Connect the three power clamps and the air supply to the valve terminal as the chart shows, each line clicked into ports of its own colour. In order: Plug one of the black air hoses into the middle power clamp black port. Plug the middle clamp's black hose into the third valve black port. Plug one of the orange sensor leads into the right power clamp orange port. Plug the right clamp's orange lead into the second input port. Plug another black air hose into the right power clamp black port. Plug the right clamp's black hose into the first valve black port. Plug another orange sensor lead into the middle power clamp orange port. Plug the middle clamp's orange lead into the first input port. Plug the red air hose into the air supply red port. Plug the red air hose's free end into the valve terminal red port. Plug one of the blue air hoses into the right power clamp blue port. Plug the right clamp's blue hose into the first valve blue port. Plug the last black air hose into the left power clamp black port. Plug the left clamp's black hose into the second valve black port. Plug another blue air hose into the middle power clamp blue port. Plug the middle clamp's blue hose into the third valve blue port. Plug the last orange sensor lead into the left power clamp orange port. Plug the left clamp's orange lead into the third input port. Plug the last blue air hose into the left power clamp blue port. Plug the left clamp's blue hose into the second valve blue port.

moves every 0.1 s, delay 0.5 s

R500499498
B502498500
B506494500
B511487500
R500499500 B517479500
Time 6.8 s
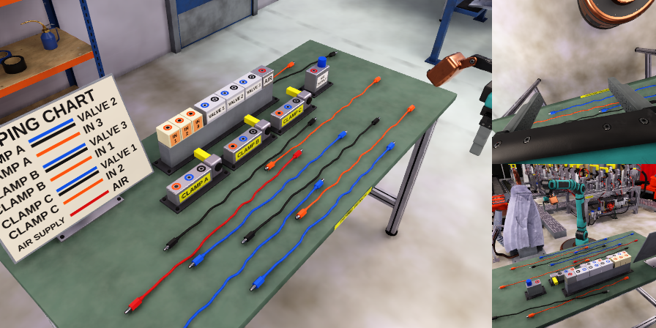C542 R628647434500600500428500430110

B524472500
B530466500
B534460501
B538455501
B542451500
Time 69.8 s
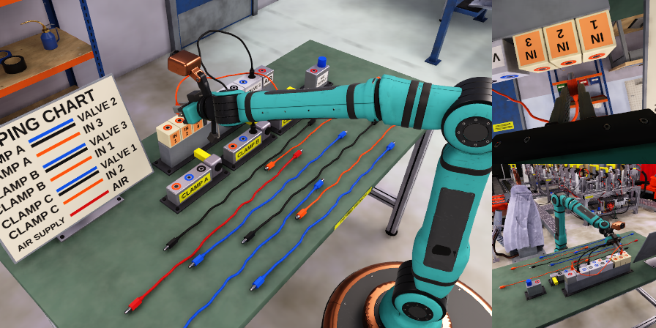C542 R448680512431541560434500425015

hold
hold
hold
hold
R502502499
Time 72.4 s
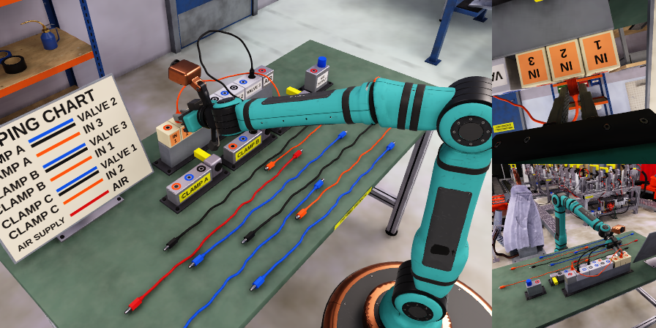C542 R447686512432541560434500425029

R518471485498500499500
R526458479498500498500
R532449474496500496500
R535447472494500493500
R538449471491498489500
R542453470488495486500
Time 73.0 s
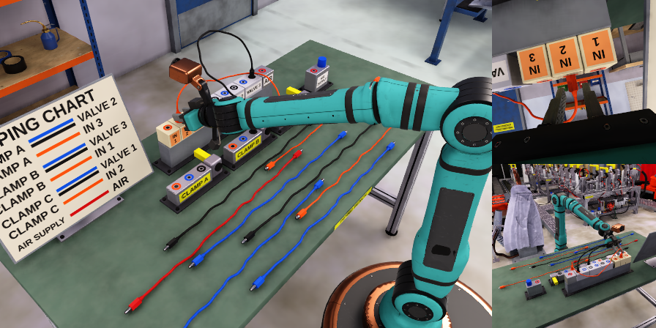C542 R449683510432542560434500425029

R548465472487491485500
R552479475487487484500
R554493480489483485500
R554502487490481485500
R552509494491480485500
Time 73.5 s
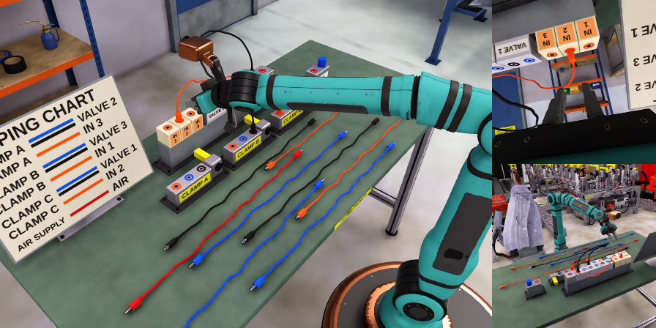C542 R463663499436554555435501424029

R551513502492480485500
R549516510493480485500
R549518517494480485500
R548520523495480484500
R547521526496481483500
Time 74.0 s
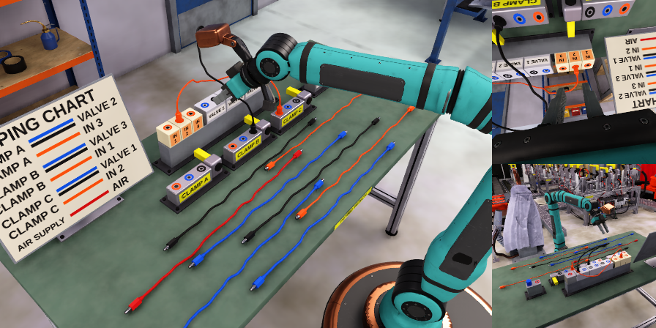C542 R484659492441574532453500412029

R547521528497481483500
R547521528498481483500
R547521529499481483500
R547521529499481482500
R547521530500481482500
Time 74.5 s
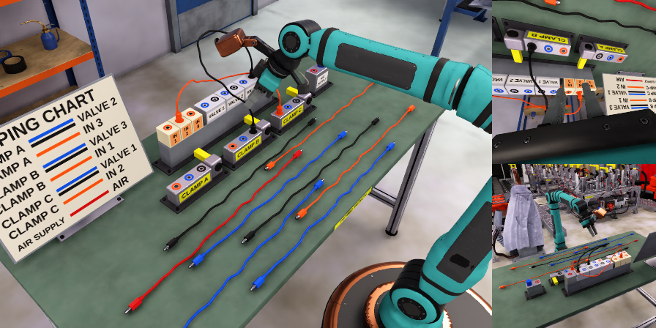C542 R503667498452587510480500402029

R547521529501481482500
R547522529503481483500
R548521529504481483500
R548521529505481483500
R548521529505481483527
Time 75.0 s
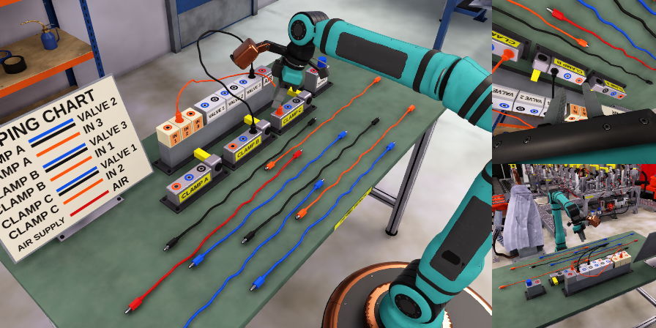C542 R521675509472596498507500400029

R547522529506481483500
R547521529507481483500
R545521530509480484500
R542522531510480484500
R535524532510480485500
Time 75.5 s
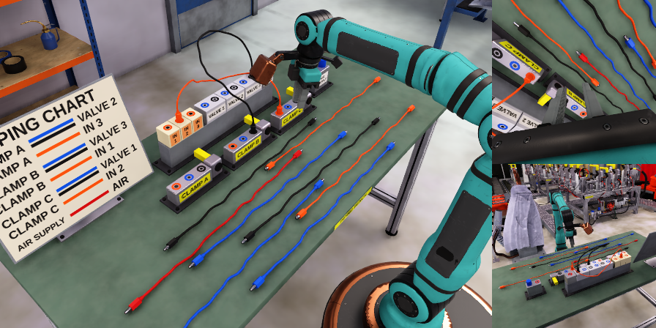C542 R539683520494600498534500406035

R527525535511481486500
R517529538511481487500
R508533541512481487500
R501538540512482489500
R497540536511484490500
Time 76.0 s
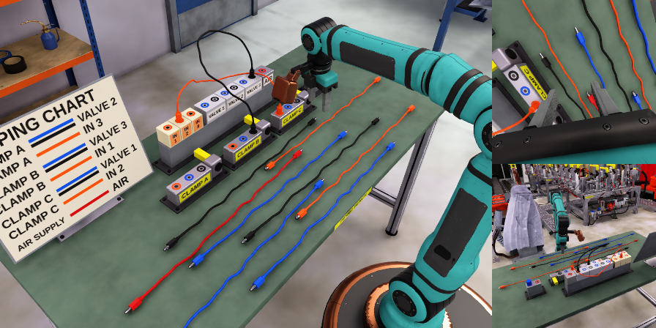C542 R556692532513599510559500419056

R497535527509488493500
R497527518506492496500
R499516509504496498500
R500507504
hold
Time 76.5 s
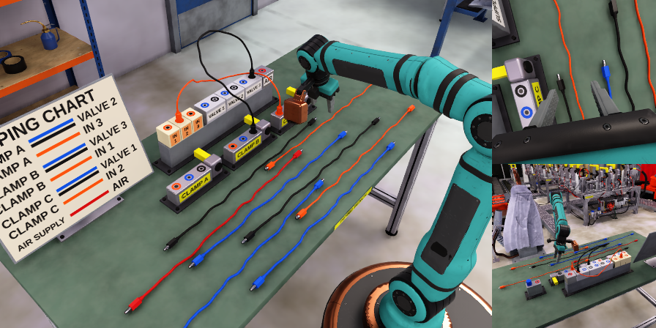C542 R559705547524593529577500437056

hold
hold
hold
hold
R500500499
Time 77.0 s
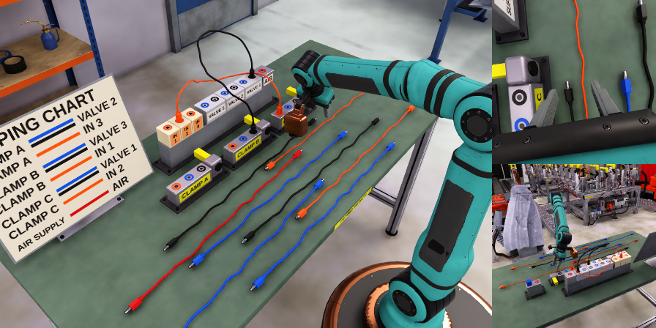C542 R559712552525590535582500442056

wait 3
R496502499500498500471
R491507499500496500500
R487513500500494500500
R486518500500493500500
R490519500500494500500
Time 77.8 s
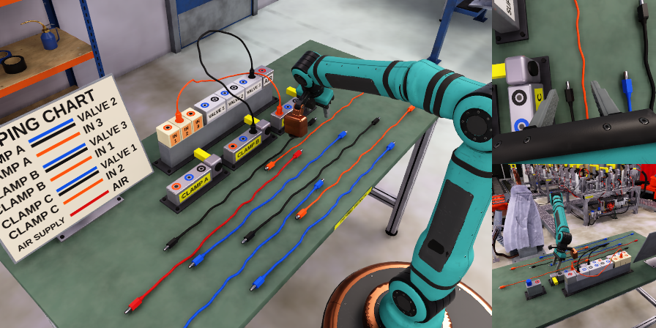C542 R558713552525590536582500442056

R495517499
R498515499
R500513499
R500510499
R501506499
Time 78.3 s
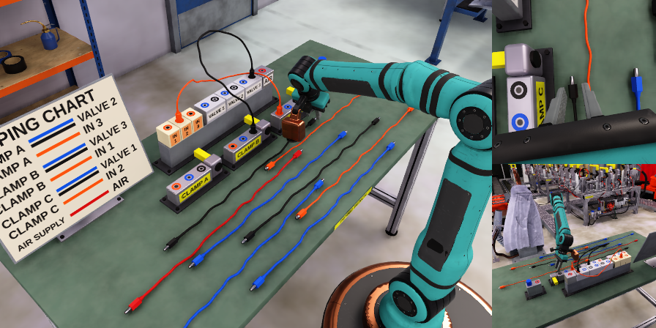C542 R554718552523590537585500448027

hold
hold
hold
R500499499500500500474
hold
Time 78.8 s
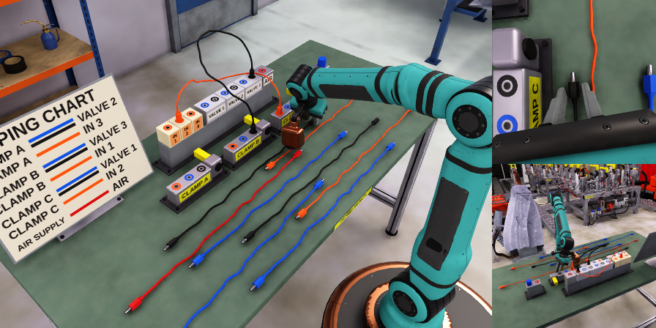C542 R554724552522590537586500449027

hold
hold
hold
hold
R502492498499502501500
R504484496498504502500
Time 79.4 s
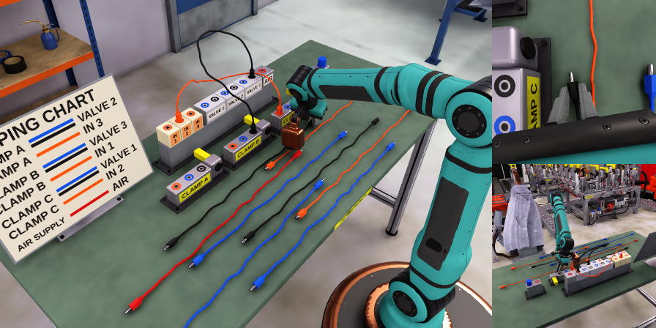C542 R554724552522590537586500449017

R508476493495509504500
R511474490492514506500
R514478487489518508500
R516483486488519510500
R516488485488520511500
R516490486489520511500
R516492486490520512500
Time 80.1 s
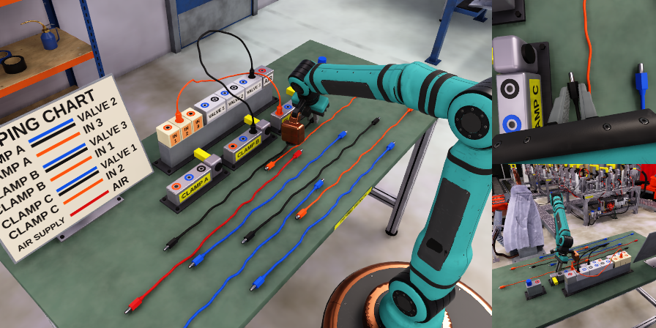C542 R555718551522592532582500443017

R516492487490520512500
R514491488491520513500
R512489489492520513500
R509486493493520514500
R507483495494520514500
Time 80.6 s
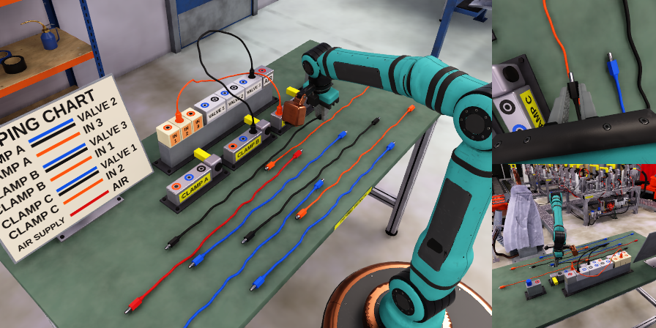C542 R562713545514598511563500422017

R504480499494520515500
R502479501495520515500
R501478502496520515500
R501477502497520515500
R501477502498520516500
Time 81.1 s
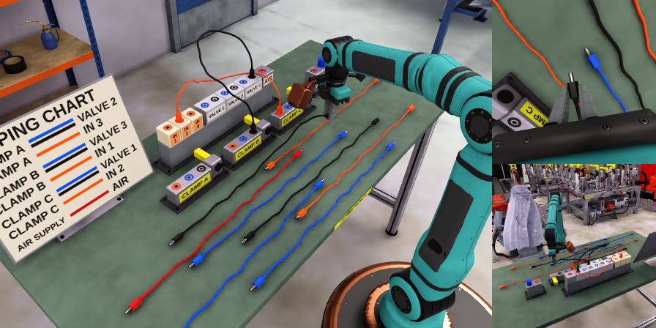C542 R566709542496600499539500408017

R500477502499520516500
R499478503500520516500
R498479504501520516500
R496482505502520516500
R494485507503520516500
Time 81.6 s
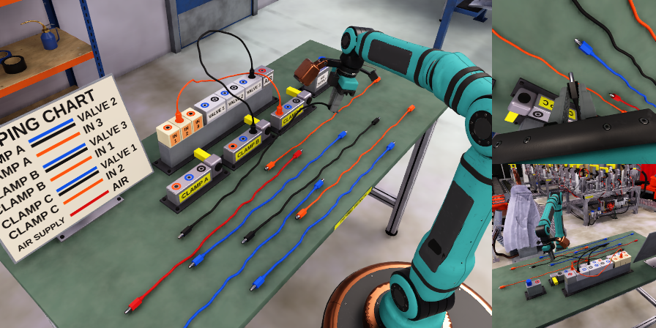C542 R567701543474597497511500401017

R491490509504520515500
R488493511504520515500
R486496512505520515500
R485497513506520515500
R484499513508520515500
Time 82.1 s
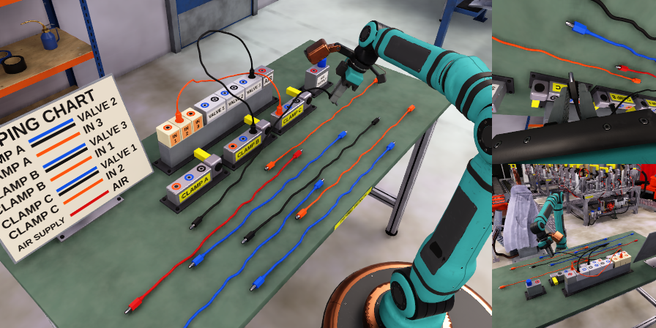C542 R566693545454588507483500401017

R484499514509520515500
R483500514510519515500
R481501516511518515500
R476505519512515516500
R473509523513512517500
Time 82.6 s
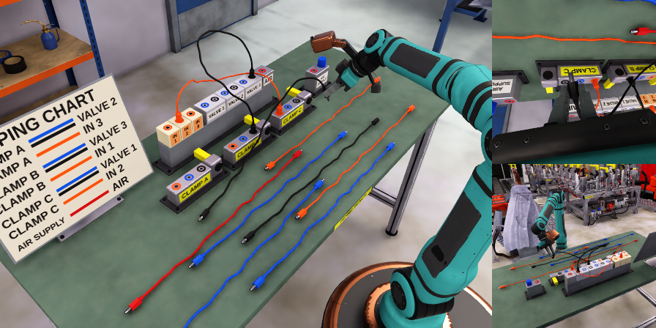C542 R560692550441576527457499410017

R468514527513508515500
R467518530511505512500
R472517525508502508500
R479512518505501505500
R489505509503500503500
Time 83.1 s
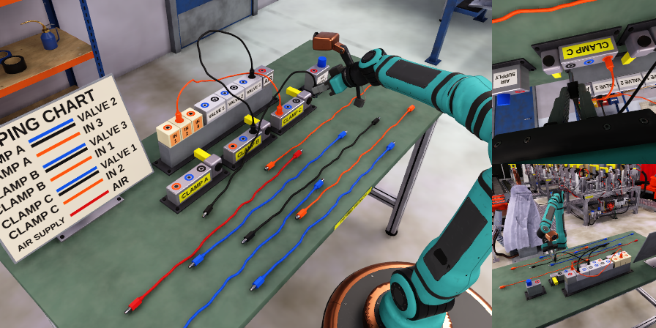C542 R551693557436557551437500422017

hold
hold
R500499499
hold
hold
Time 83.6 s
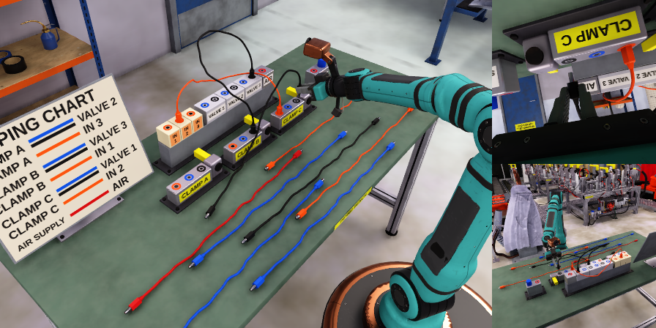C542 R541699567432543560434500425017

hold
hold
R500498499
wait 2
R499506499
R499512499
R499515499
R500512499
R501508499
R501506499
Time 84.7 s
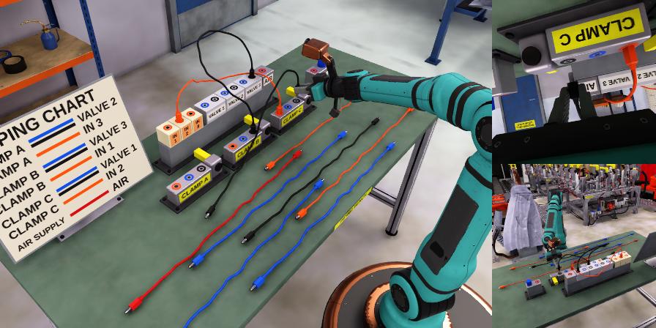C542 R540699567432542560434500425017

hold
hold
hold
R500505499
R500510499
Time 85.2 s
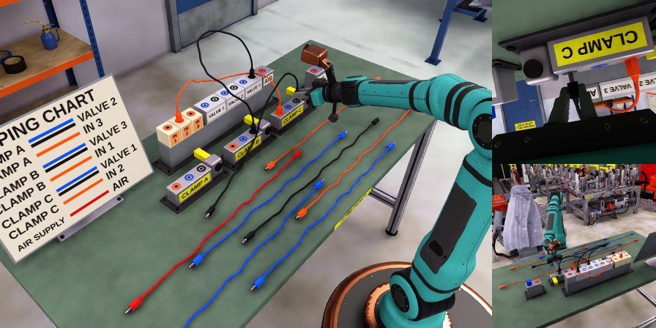C542 R540704567432542560434500425017

R500513499
R500513499
hold
R500508499
hold
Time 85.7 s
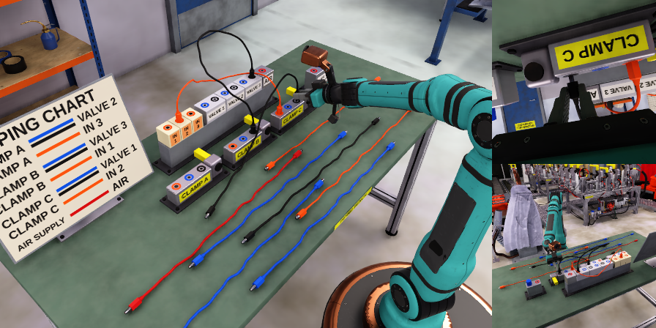C542 R540706567432542560434500425017

hold
R500501499
R500498499
R500497499
hold
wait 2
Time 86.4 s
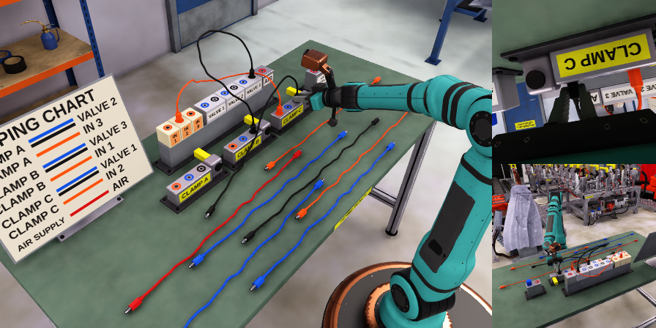C542 R540708567432541560434500425017

R500497498500500501515
R500497498500500501511
hold
hold
R502497499
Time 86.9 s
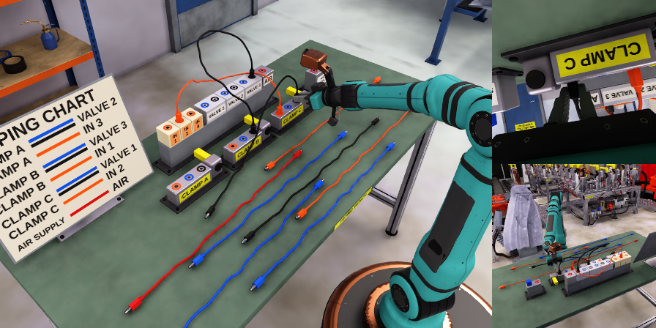C542 R540708567432543560434500425017

R505493496500500499500
R511485491
R520473482499500498500
R527463474497500496500
R530457467494501493500
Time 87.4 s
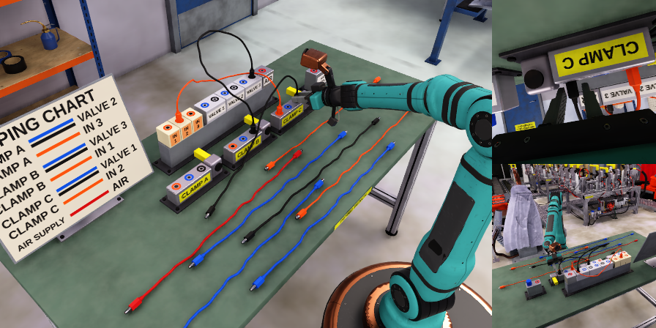C542 R540707567432542559434499425027

R530456463492503491500
R524464458490505489500
R515474454488508488500
R506484451487511487500
R498492450487513488500
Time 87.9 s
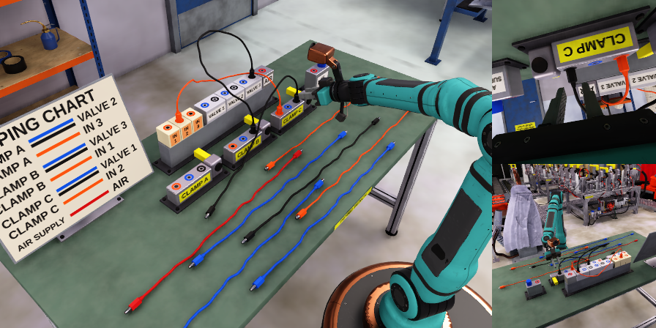C542 R547697560433546558434500425028

R493498450488514489500
R489503447487516489500
R486506444486517489500
R484507442485519490500
R482508442485519491500
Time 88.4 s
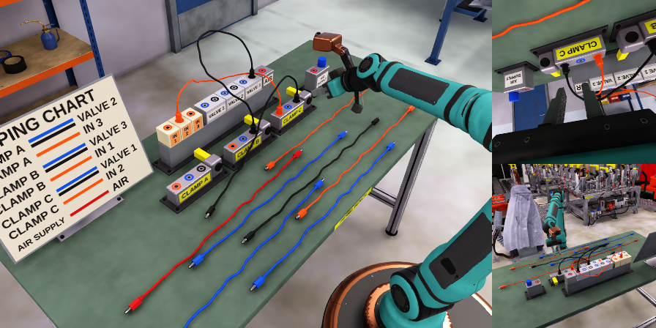C542 R553687542448565555427499432028

R478508443484519492500
R475508444484519492500
R470509447483518493500
R466509448482518494500
R463510450481518495500
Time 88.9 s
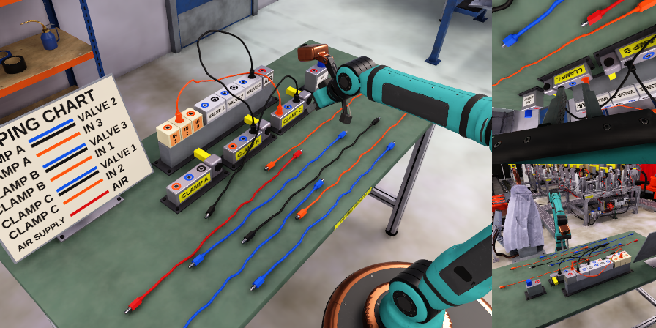C542 R547690520471581551413500451028

R461510450481519496500
R460510450481518497500
R460510450480518498500
R459510451480518499500
R458510452480518500527
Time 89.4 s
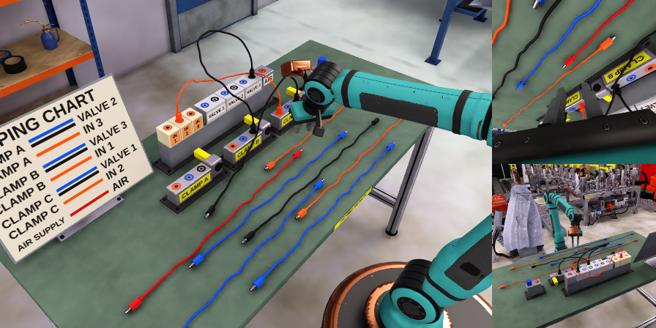C542 R535693499491593536403500475028

R457510454480518501500
R455509457480518502500
R452509461480519503500
R449509464481519504500
R446509467481519505500
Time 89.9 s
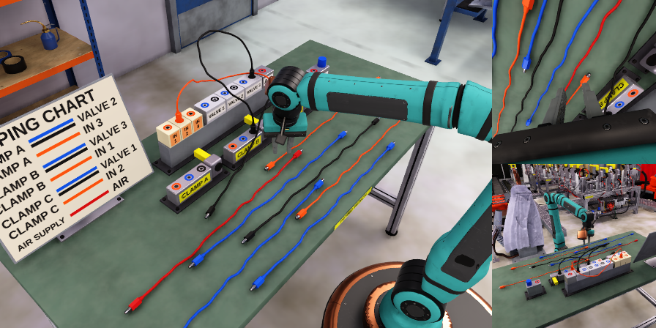C542 R519698479500599513400500501042

R444509469481518506500
R444510471481518507500
R444512472482518508500
R447516475484517509500
R453521477486516509500
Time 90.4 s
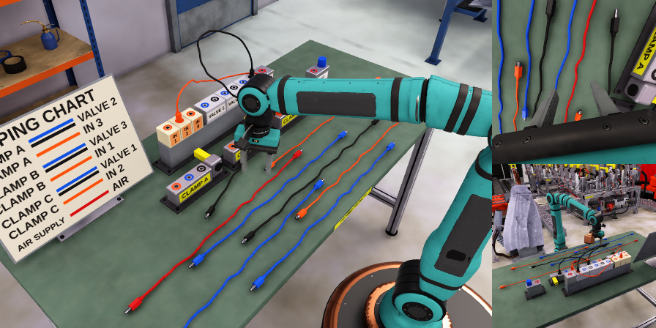C542 R500702464497599488404500527055

R464521483489512507500
R476518489492509505500
R487511495
R495505498
hold
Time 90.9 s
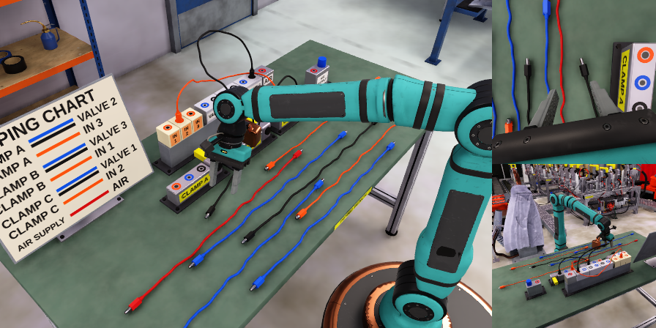C542 R478707452483593469413500549055

hold
hold
hold
hold
R502499501
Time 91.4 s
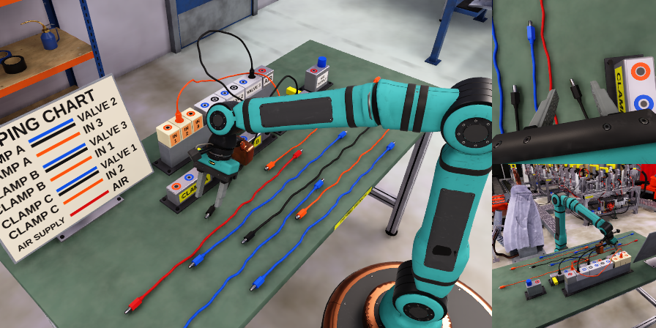C542 R472713449476590464417500556055

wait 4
R503503502500501501473
R504507504500503501500
R505513505500504500500
R505516505500504500500
R504518503500503500500
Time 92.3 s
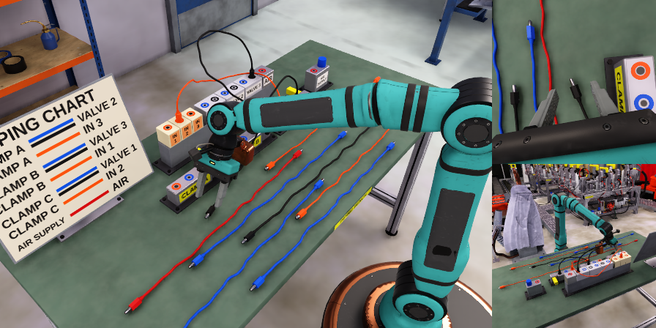C542 R472713450476590464417500556055

R503518501
R502515500
R501513500
R501509500
R501506500
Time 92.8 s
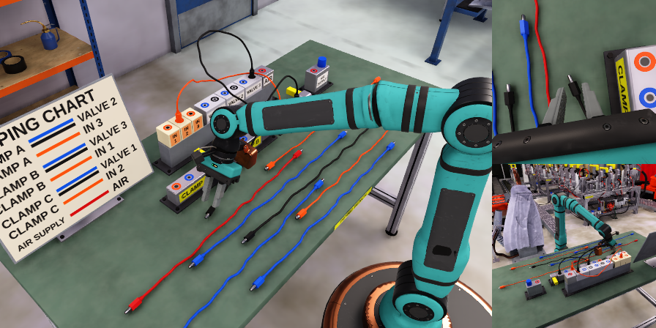C542 R473718451474590465419500559028

hold
hold
hold
R501499500500500500472
hold
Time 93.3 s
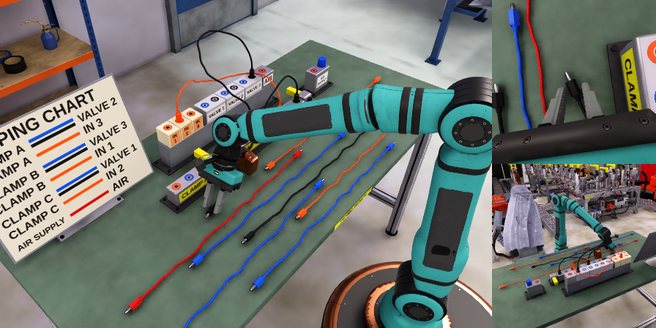C542 R473723451474590465420500560028

hold
hold
hold
hold
R502492498501499500500
R505483496503498499500
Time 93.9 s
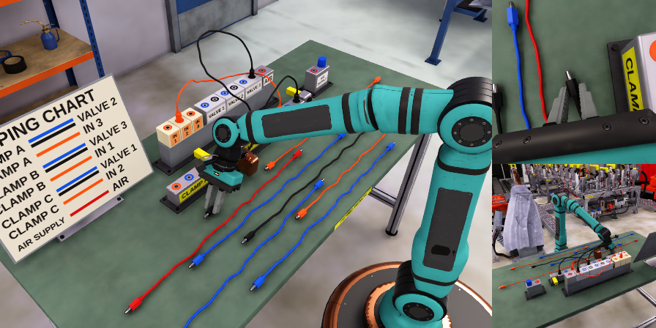C542 R474724451474590465420500560017

R511467491506494497500
R517454486509490494500
R522448482512487492500
R525448481514485491500
R526453486515483491500
R525457494516483492500
R521462507517483493500
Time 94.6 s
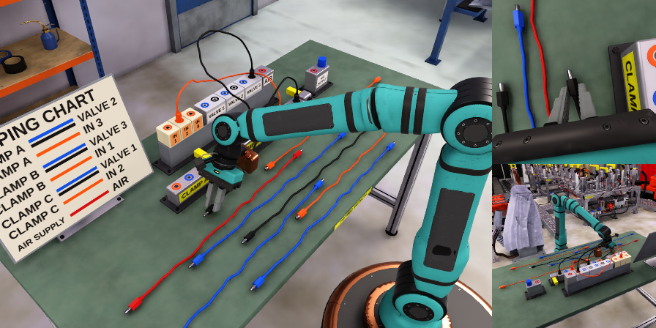C542 R475718450477592467418500557016

R517465519518483494500
R514469531518483494500
R512471540518483495500
R511473546518483496500
R510473549519483497500
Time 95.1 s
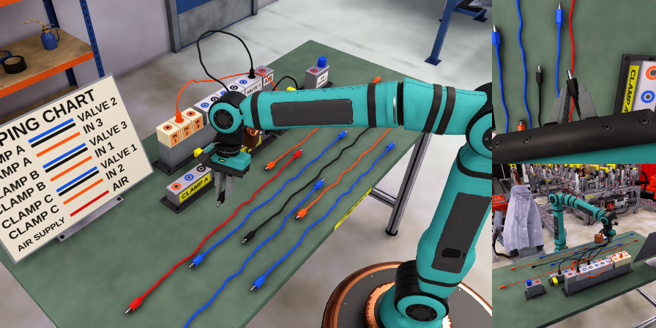C542 R484699444493598484407500538016

R510473550519483498500
R509473550520483499500
R509473550520483500500
R509473551520483502500
R510472551519483502500
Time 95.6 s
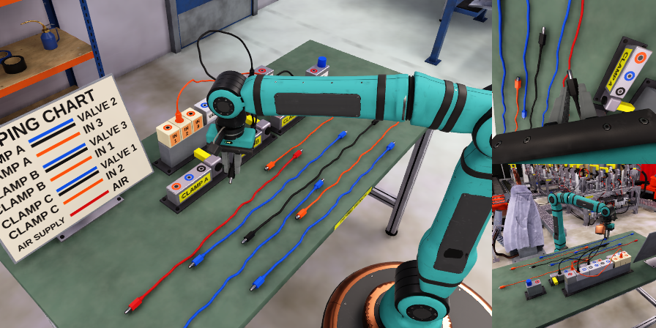C542 R489687458501600508401500514016

R510472551519483503500
R510473551519483504500
R509473550519482505500
R509473550519483506500
R507474550519483507500
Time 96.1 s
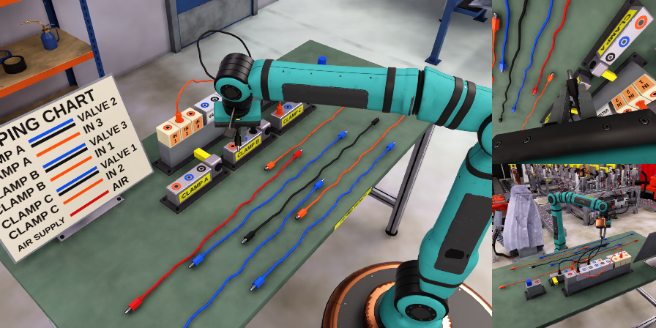C542 R493676478497594533400500491016

R503476549518483508500
R498479548518483509500
R488485546518483510500
R480491544518483511500
R471501543518484512500
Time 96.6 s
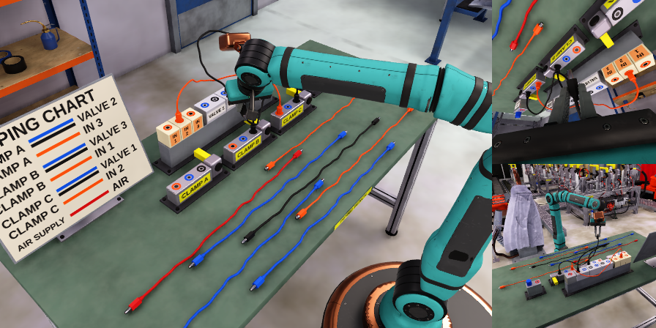C542 R496666498482583553406501467016

R465512543517486513500
R462526544516490512500
R462535543514493511500
R466540538510496509500
R470540532506497506500
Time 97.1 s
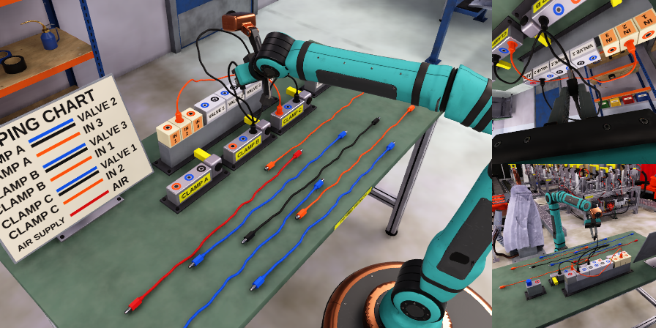C542 R492659517459565564416500446016

R479532524503499504500
R486522516502499502500
R493511509
hold
hold
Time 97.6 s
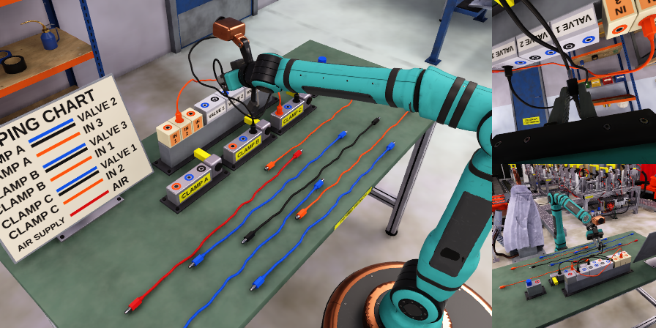C542 R477671534443545569423500437016

hold
hold
R501499499
hold
R501503499
